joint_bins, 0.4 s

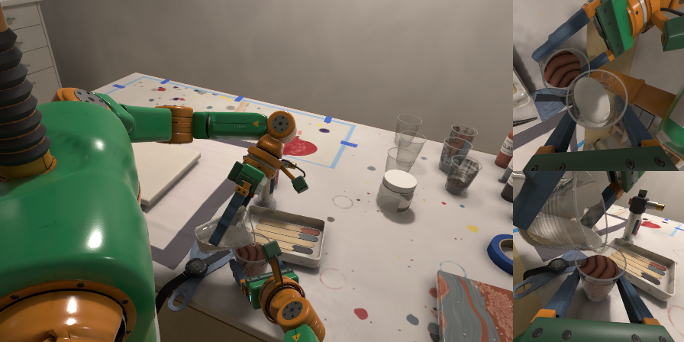R joints 45 17 -86 80 -74 22 -65, 318 153 812, 3 90 -44, 100 -3 0, 61. L joints 53 45 -53 85 -75 116 4, 259 163 888, -61 -33 -72, -40 -65 64, 61. Torso joints 774. Camera 137 -286 1355, 31 76 -57, 94 -35 5

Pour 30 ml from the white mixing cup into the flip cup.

128 128 128 128 128 128 128 189 141 124 108 112 136 129 125 189 128
